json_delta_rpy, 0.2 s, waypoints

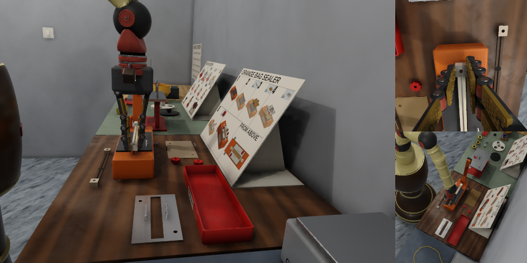R 444 -278 96, 0 1 -100, -93 36 1, 17. Base. Camera 242 -908 312, 50 82 -28, 86 -51 5

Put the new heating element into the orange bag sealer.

{"arm": {"position": {"x": 0.1, "y": -0.3, "z": -5.9}, "rotation": {"roll": 0.1, "pitch": -0.1, "yaw": 0.1}, "grip": 0.06}}
